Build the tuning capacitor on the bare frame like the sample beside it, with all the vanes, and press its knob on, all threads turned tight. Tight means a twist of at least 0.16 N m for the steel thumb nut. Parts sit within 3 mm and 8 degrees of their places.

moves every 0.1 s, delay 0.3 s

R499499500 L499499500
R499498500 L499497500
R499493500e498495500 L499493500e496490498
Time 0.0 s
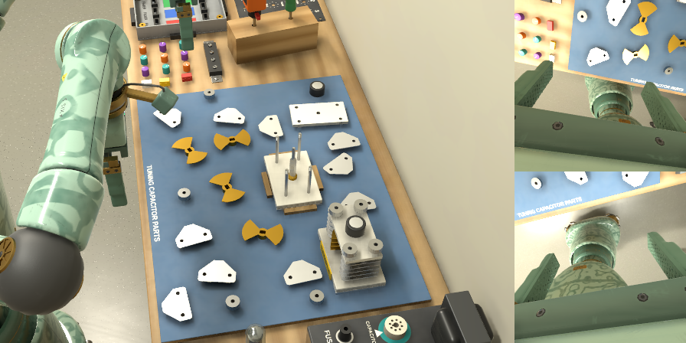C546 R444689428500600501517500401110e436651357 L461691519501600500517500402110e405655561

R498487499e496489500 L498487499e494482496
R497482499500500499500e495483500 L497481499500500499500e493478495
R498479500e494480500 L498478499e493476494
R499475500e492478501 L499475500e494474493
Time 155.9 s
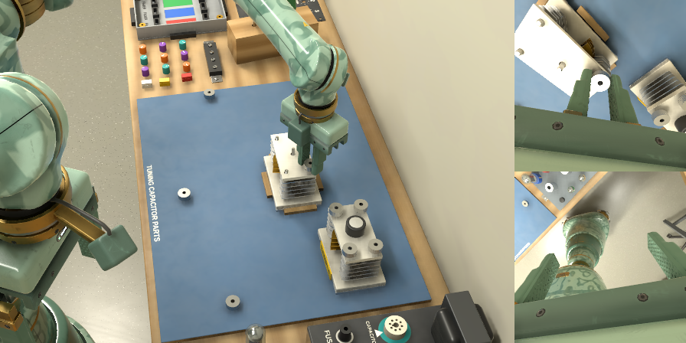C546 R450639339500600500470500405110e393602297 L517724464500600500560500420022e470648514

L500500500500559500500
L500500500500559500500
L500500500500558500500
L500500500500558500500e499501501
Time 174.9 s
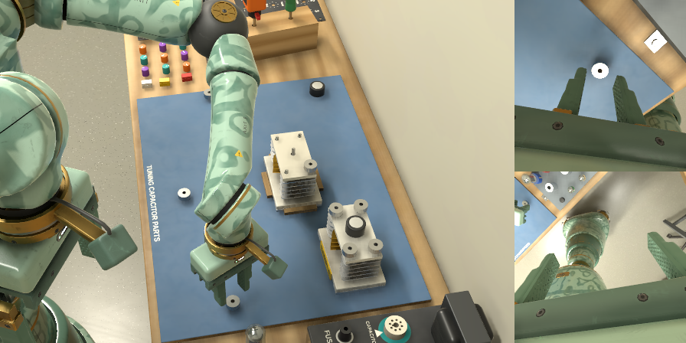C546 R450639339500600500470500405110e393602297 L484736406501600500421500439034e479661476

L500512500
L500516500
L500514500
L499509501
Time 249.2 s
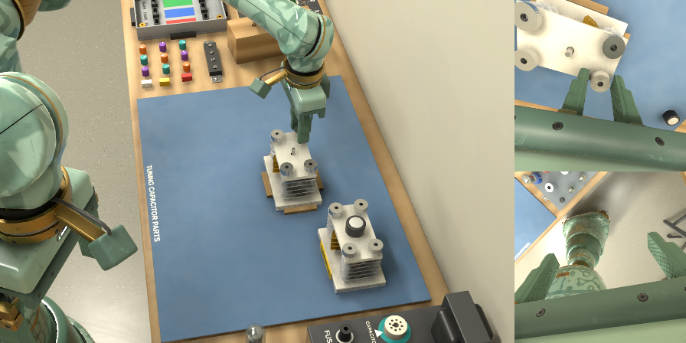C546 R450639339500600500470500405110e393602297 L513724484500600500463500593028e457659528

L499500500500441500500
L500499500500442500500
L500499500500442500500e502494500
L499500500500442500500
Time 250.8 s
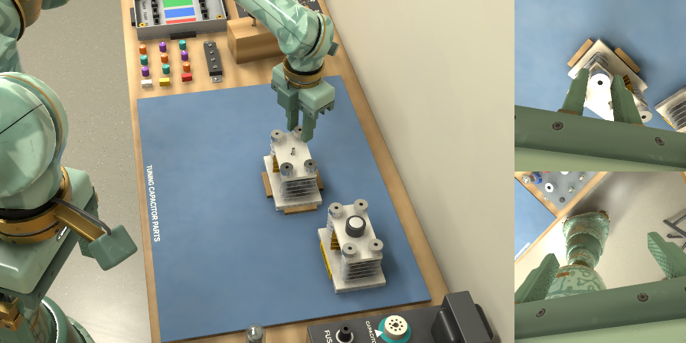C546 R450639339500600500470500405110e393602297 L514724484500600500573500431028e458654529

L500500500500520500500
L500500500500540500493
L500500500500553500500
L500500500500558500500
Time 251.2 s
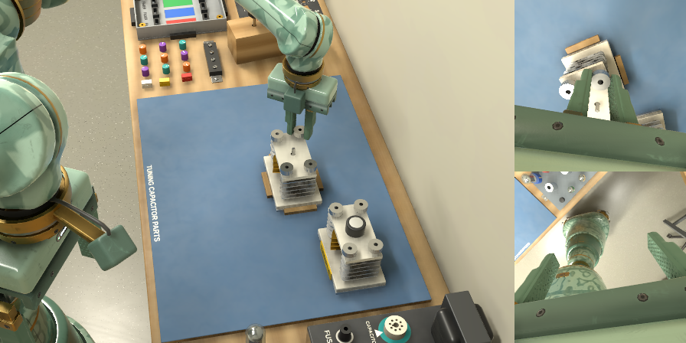C546 R450639339500600500470500405110e393601297 L514724484501600500589499454022e458653529

L500500500500558500500
L500500500500558500500
L500500500500559500500
L500500500500559500500
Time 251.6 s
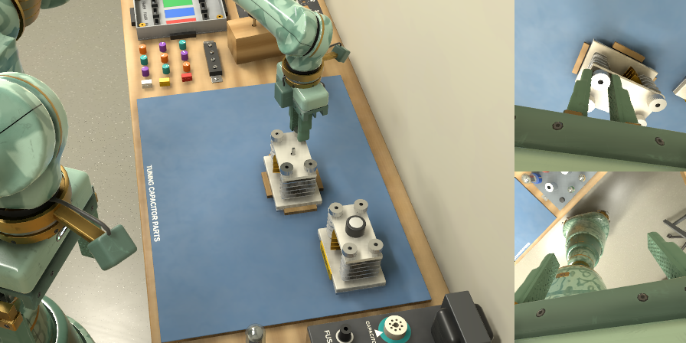C546 R450639339500600500470500405110e393602297 L513724484501600500530499404021e458654529

L500500499500559500500
L500500499500558500500e501500499
L500500499500558500500
L500500499500559500500
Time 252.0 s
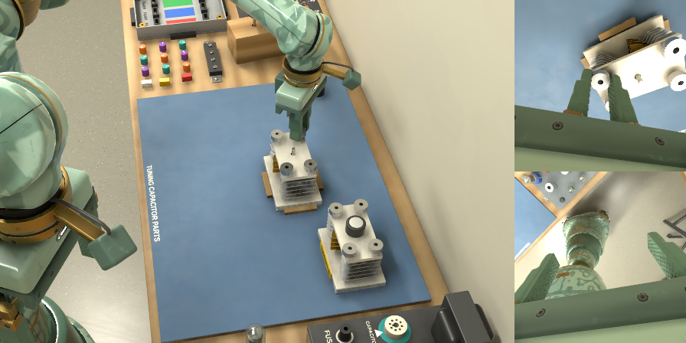C546 R450639339500600500470500405110e393602297 L513724484501600500453500411021e457656529

L500500499500559500500
L499500499500558500500
L499500499500559500500
L499500499500559500500
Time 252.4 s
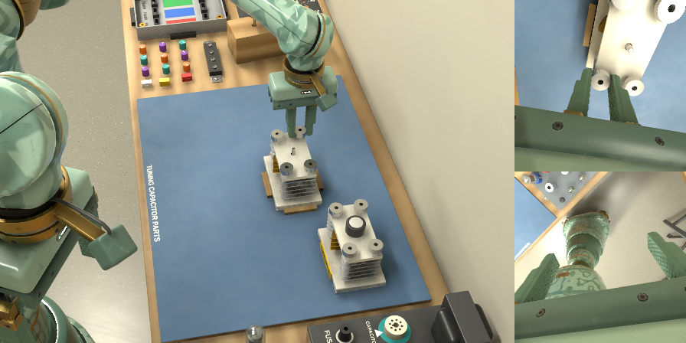C546 R450639339500600500470500405110e393601297 L514724485500600500400500492021e457656529

L499500499500559500500
L499500499500558500500
L499500499500558500500
L498500499500559500500
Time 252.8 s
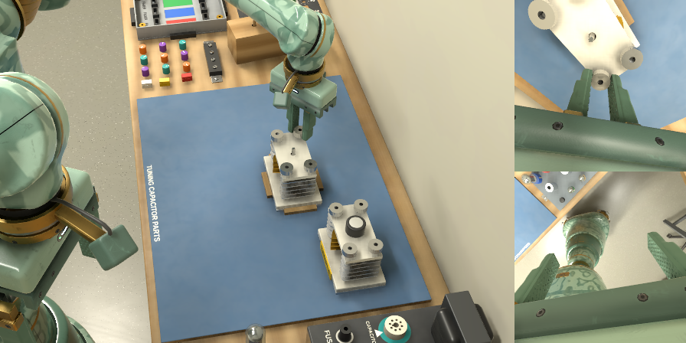C546 R450639339500600500470500405110e393601297 L514724484500600500432500573021e457658529

L498500499500558500500
L499500500500558500500e500500500
L499500500500557500500
L499500500500547500500
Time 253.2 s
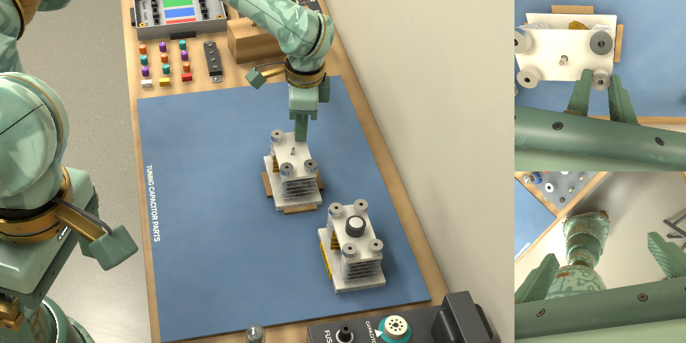C546 R450639339500600500470500405110e393601297 L514724484500600500503500600021e457660528

L499500500500531500510
L499500500500505500507
L499499500500480500500
L500499500500460500500
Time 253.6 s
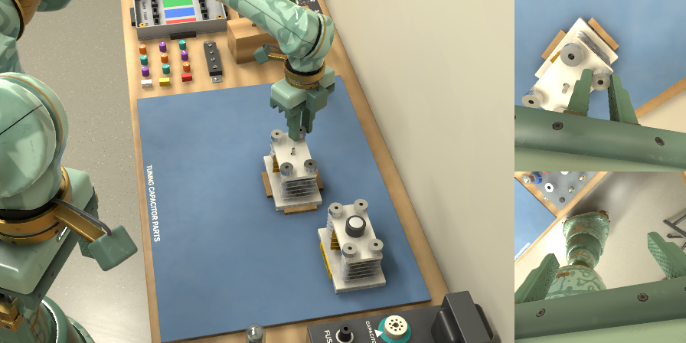C546 R450639338500600500470500405110e393601297 L514724484500600500578500562021e457661528

L500500500501447500500
L499500501501443500500
L499499500500442499500
L500499500500441500500
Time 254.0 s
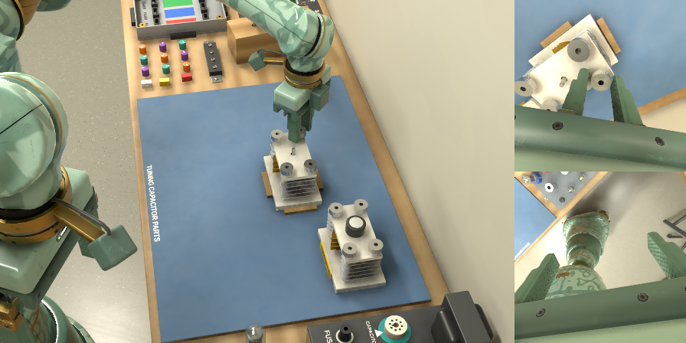C546 R450639339500600500470500405110e393601297 L514724484500600500558500581028e457660528

L500500500500441500500
L500500500500442500500
L499499500500442500500
L499499500500442500500
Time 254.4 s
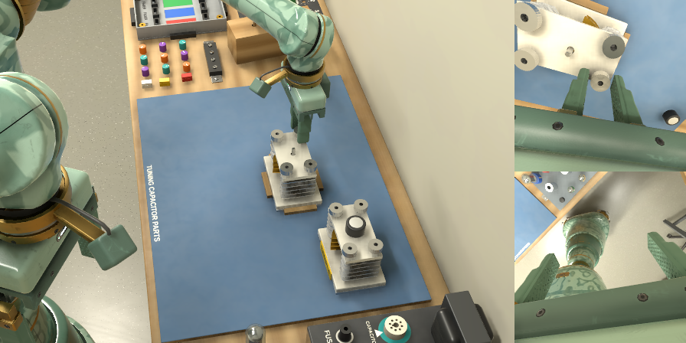C546 R450639339500600500470500405110e393601297 L514724484500600500463500593028e457659528

L499500500500442500500
L500500500500442500500e502494500
L500499500500441500500
L500499500500441500500
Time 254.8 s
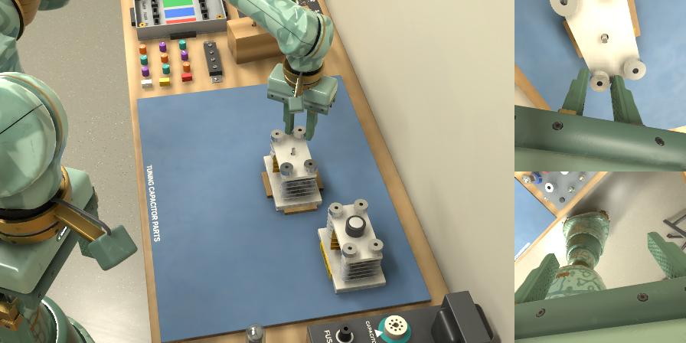C546 R450639339500600500470500405110e393601297 L513724484500600500404500530028e457658529

L499500500500442500500
L500500500500442500500
L500499500500442500500
L499499500500442500500
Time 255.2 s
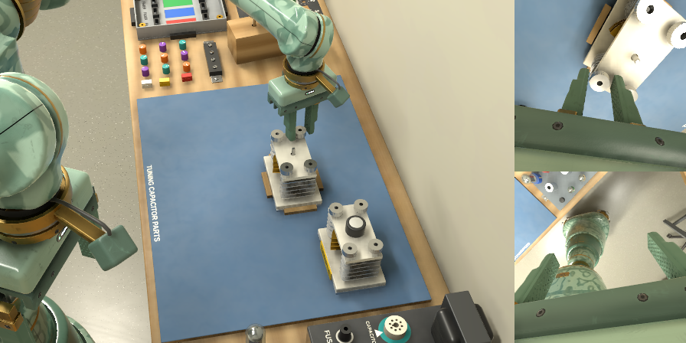C546 R450639339500600500470500405110e393602297 L514724484500600500412500453028e458656529

L499499500500441500500
L500499500499442500500
L500500500499441500500
L500500500500442500500
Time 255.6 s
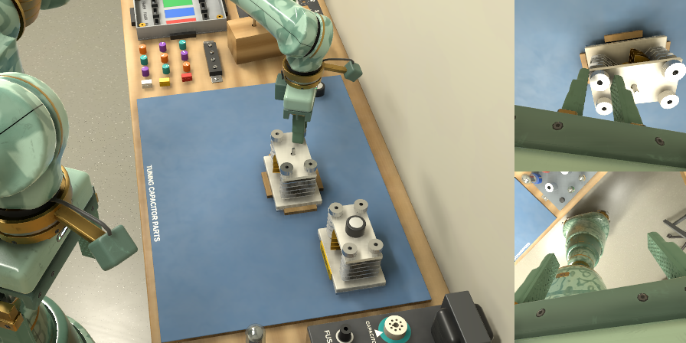C546 R450639339500600500470500405110e393601297 L513724484501600500481500402028e458655529

L500500500500444500500e502494500
L499499500500454500500
L499499501500467500500
L500499501500483500500
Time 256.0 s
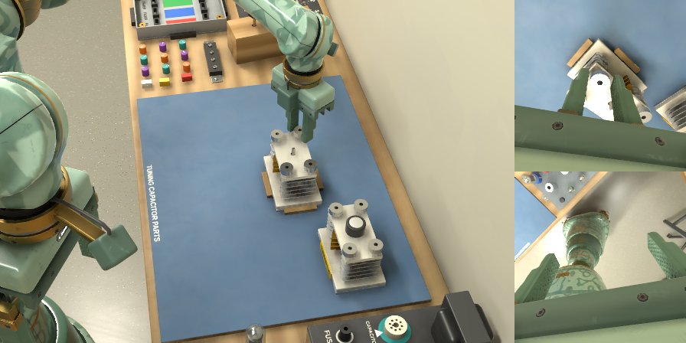C546 R450639339500600500470500405110e393601297 L514724484501600500573499431028e458654529

hold
hold
L499500500500513500489
L499500500500527500500
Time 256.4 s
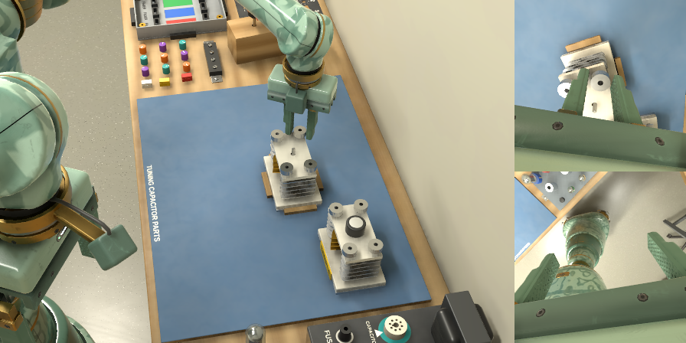C546 R450639339500600500470500405110e393602297 L514724484501600500594499467028e458652529

L500500500500541500500
L500500500500553500500
L500500500500557500500
L500500500500558500493
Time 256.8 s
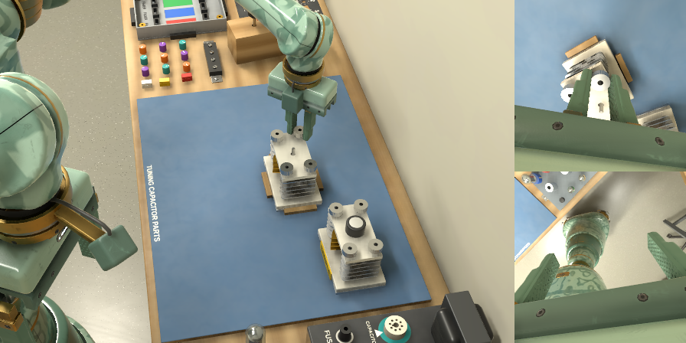C546 R450639339500600500470500405110e393602297 L514724484501600500581499442022e458653529

L500500500500558500504
L500500499500558500500
L500500499500559500500
L500500499500559500500
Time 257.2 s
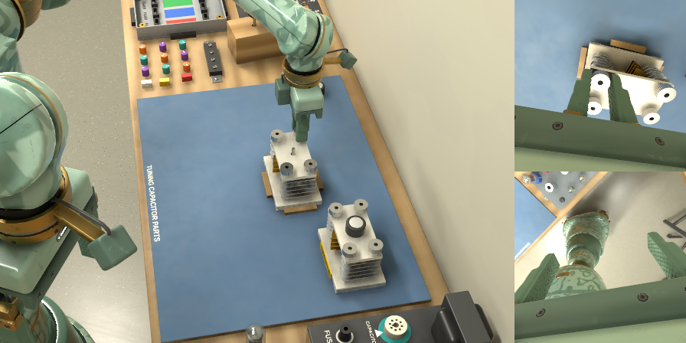C546 R450639339500600500470500405110e393602297 L513724484500600500508500400021e458654529

L500500499500559500500
L500500499500558500500e499501500
L500500499500558500500
L500500499500558500500
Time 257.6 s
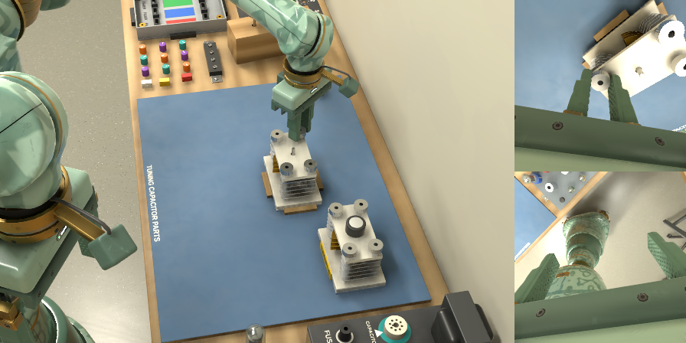C546 R450639339500600500470500405110e393602297 L513724484500600500427500432021e458656529

L499500499500559500500
L499500499500559500500
L499500499500558500500
L499500499500558500500
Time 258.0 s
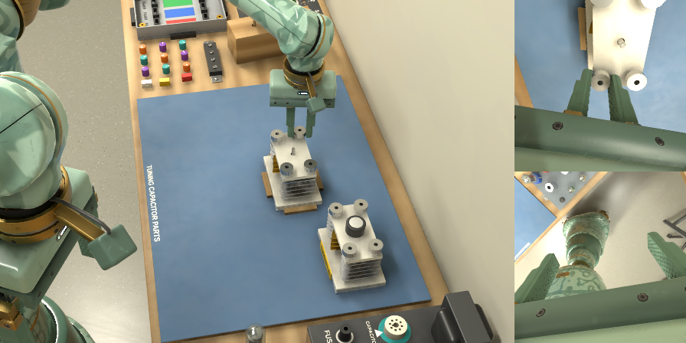C546 R450639339500600500470500405110e393602297 L514724484500600500400500503021e457657529

L499500499500558500500
L499500499500559500500e501501499
L499500499500559500500
L499500499500559500500
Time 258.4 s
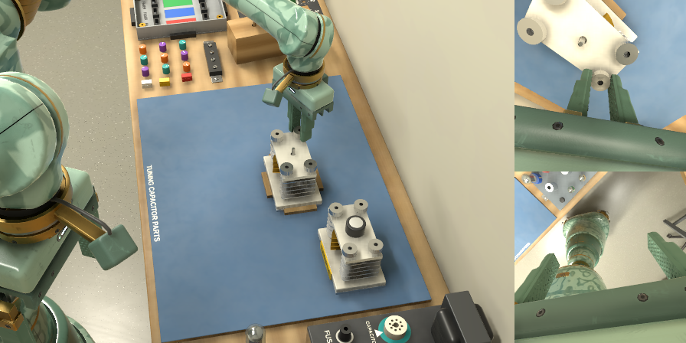C546 R450639339500600500470500405110e393602297 L514724484500600500440500580021e457659529

L499500500500559500500
L499500500500556500500
L499500500500546500500
L499500500500531500510
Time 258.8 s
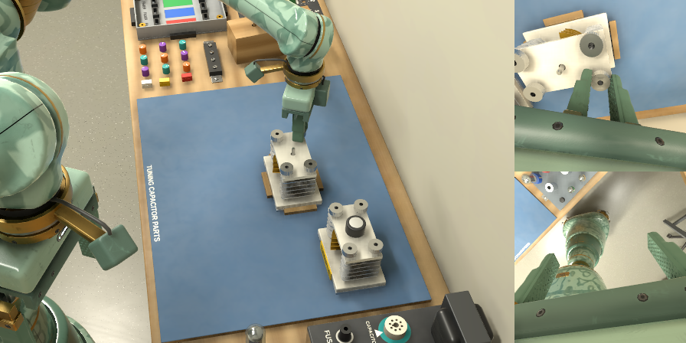C546 R450639339500600500470500405110e393602297 L514724484501600500525500597021e457660528

L499500500500505500507
L500499500500480500500
L500499500500460500500
L500500500500447500500
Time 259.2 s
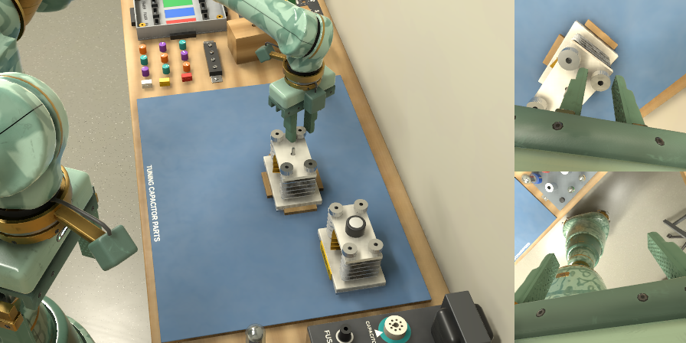C546 R450639339500600500470500405110e393602297 L513724484501600500581500558031e456661528

L500500500500442500500
L499499500500442500500
L499499500500442500500e502493501
L500499500500442500500
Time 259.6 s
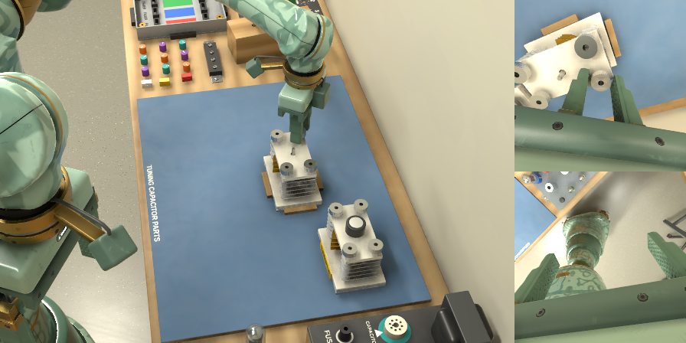C546 R450639339500600500470500405110e393602297 L514724484500600500529500596028e456661528

L500499500500441500500
L499500500500442500500
L499500500500442500500
L500500500500441501500
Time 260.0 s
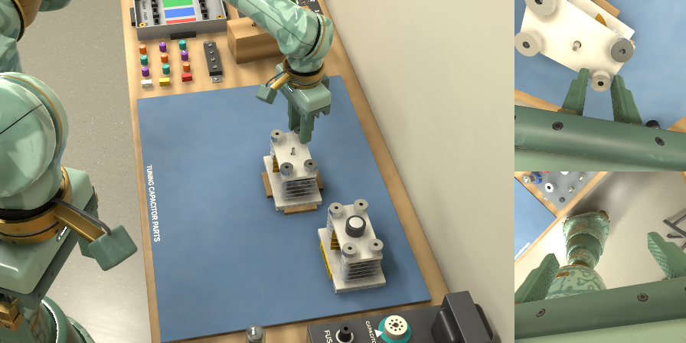C546 R450639339500600500470500405110e393602297 L514724484500600500443500582028e457658529

L500499500500441501500
L500499500500442500500
L499500500500442500500
L499500500500442500500
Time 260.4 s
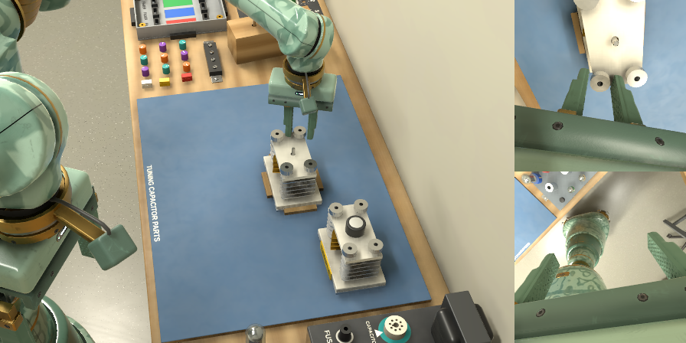C546 R450639339500600500470500405110e393602297 L514724484500600500400500507028e457657529

L500499500500442500500
L500499500500442500500
L499500500500442500500
L499500500500442500500e501494500
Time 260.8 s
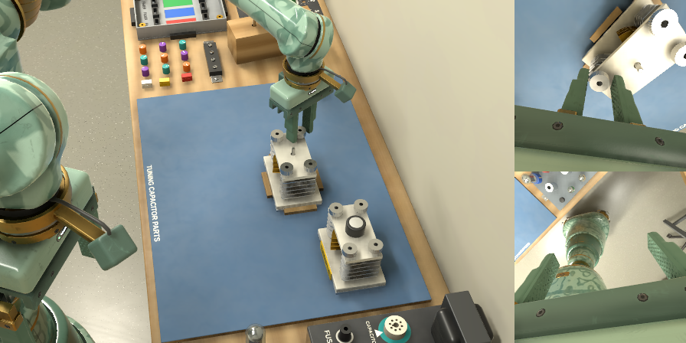C546 R450639339500600500470500405110e393602297 L513724484500600500432500427028e458656529

L500499500500442500500
L500499501500441500500
L500500500500442500500
L500500500500444500500
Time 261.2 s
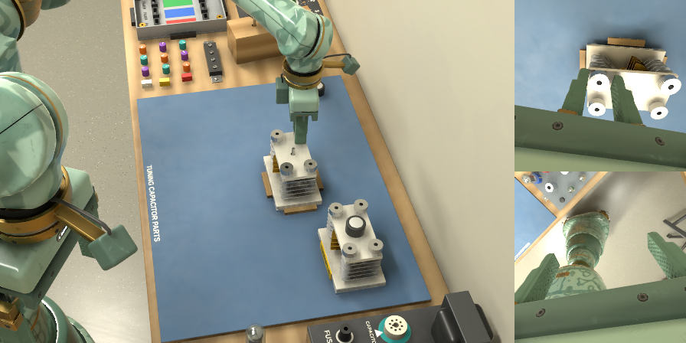C546 R450639339500600500470500405110e393602297 L514724484501600500514500401028e458655529

L499500500500454500500
L499499500500469500488
L499499500500495500500
L500499500500520499500
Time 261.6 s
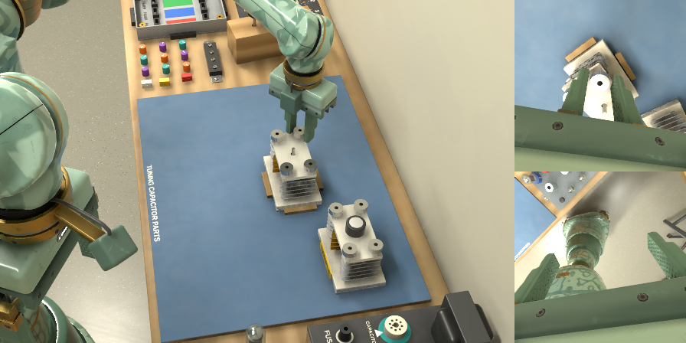C546 R450639339500600500470500405110e393602297 L514724484500600500584500446028e458653529

L500499500500540500500
L500499500500553500493
L500499500499558500504
L500499500499558500500
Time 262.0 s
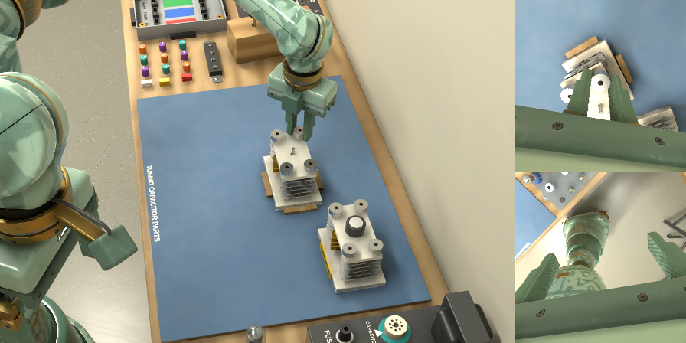C546 R450639339500600500470500405110e393602297 L513724484501600500582500442022e458653529

L500499499500558500500e500500500
L500499499500559500500
L500499499500558500500
L500499499500558500500
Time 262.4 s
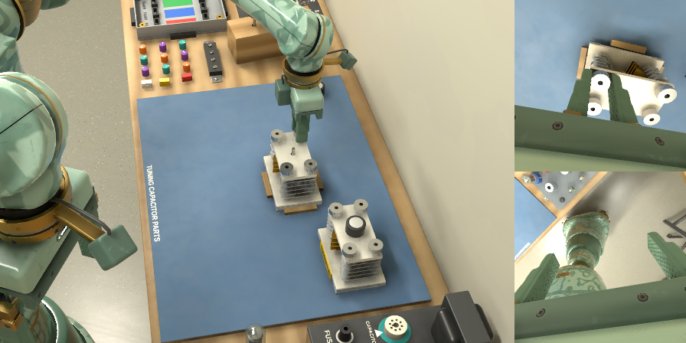C546 R450639339500600500470500405110e393602297 L513724484500600500508500400022e458655529

L499499499500559500500
L499499499500559500500
L499499499500558500500
L499499499500559500500
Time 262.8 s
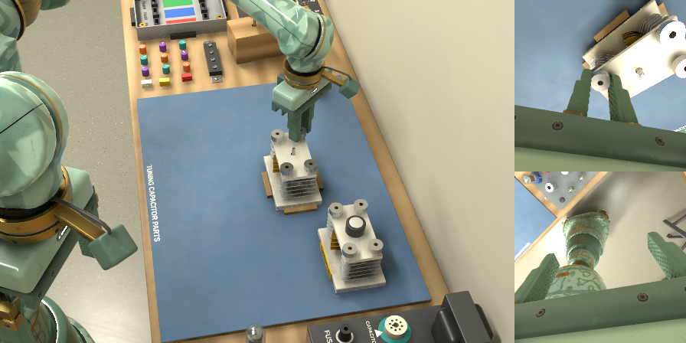C546 R450639339500600500470500405110e393602297 L514724484500600500427500432022e458656529

L499499499500558500500
L499499499500558500500
L499499499500559500500e500500500
L499499499500559500500
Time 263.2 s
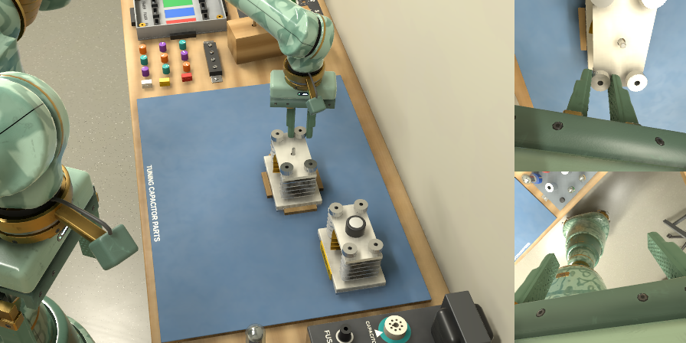C546 R450639339500600500470500405110e393602297 L514724484500600500401500515022e457657529

L499499499500559500500
L498499499500558500500
L498499499500558500500
L499499499500558500500
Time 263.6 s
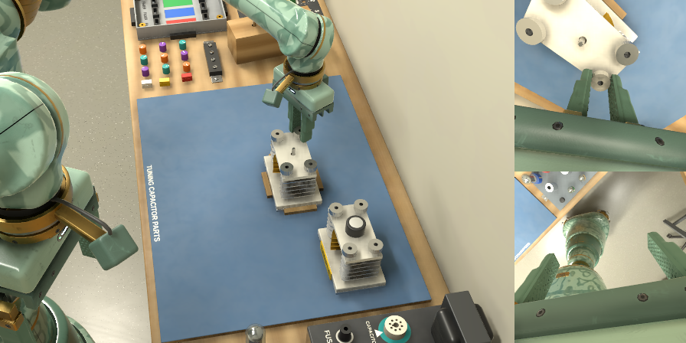C546 R450639339500600500470500405110e393602297 L514724484501600500440500580022e457658529

L499499499500559500500
L499499500500557500500
L499499500500546500500
L499499500500532500500
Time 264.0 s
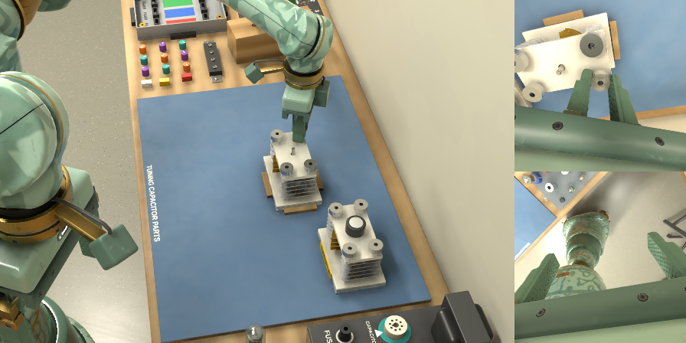C546 R450639339500600500470500405110e393602297 L514724484501600500525500597022e457660528

L499499500500517500500
L499499500500506500500
hold
hold
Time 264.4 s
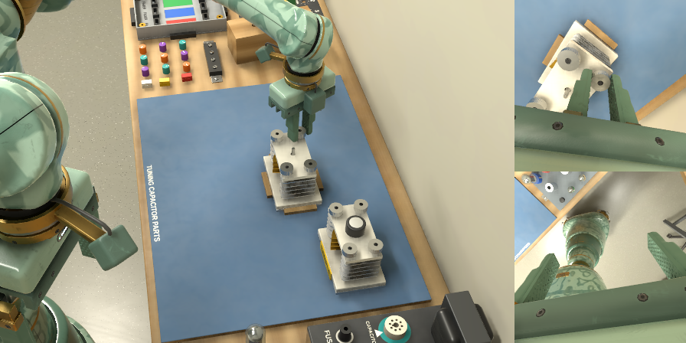C546 R450639339500600500470500405110e393602297 L514724484501600500583500556022e456661528

L499499500500488500510
L499499500500475500507
L500499500500462500500
L500500500500451500500
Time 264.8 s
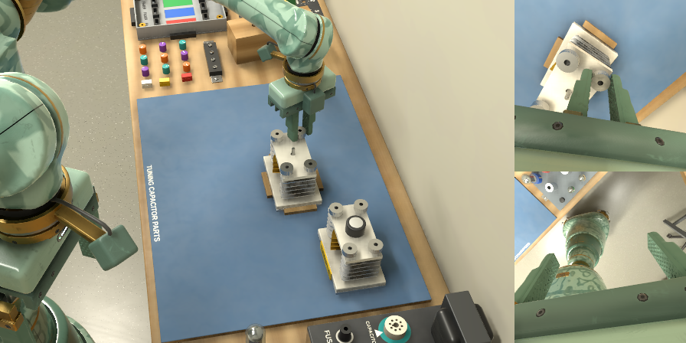C546 R450639339500600500470500405110e393602297 L514724484501600500583500556022e456661528

L500500500500446500500e502494500
L499499500500446500500
L499499500500446500500
L499500500500445500500
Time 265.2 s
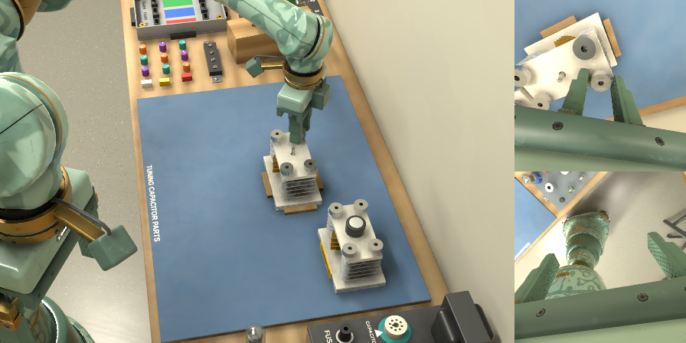C546 R450639339500600500470500405110e393602297 L514725484501600500534500594029e456661528

L500500500500445500500
L500499500500446500500
L500499500500446501500
L500500500500446500500
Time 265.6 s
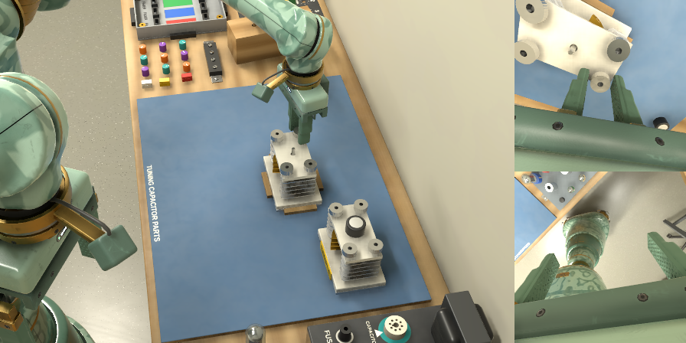C546 R450639339500600500470500405110e393602297 L513724484501600500462500592029e457659529

L500500500500446500500
L499499500500446500500
L499499500500445500500
L500499500500446500500
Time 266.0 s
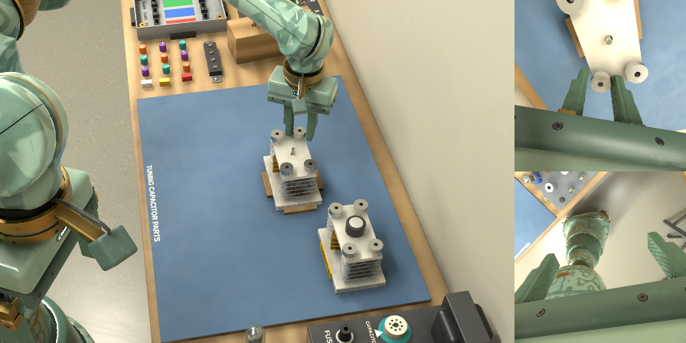C546 R450639339500600500470500405110e393602297 L514725484500600500403500524029e457658528

L500500500500446500500e502494500
L500500500500446500500
L499499500500446500500
L499499500500446500500
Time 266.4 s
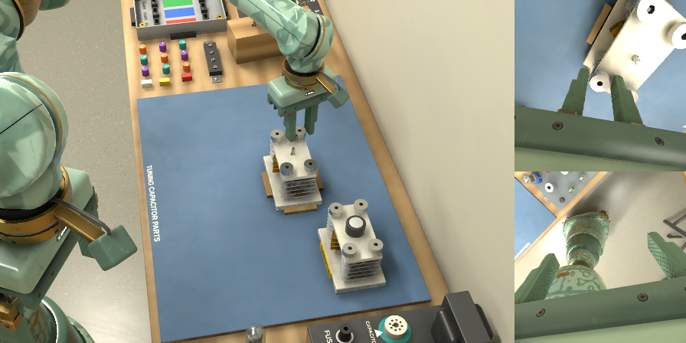C546 R450639339500600500470500405110e393602297 L514724484501600500417500444029e457657529

L500500500500446500500
L500500500499445500500
L499499500499445500500
L499499500500448500500
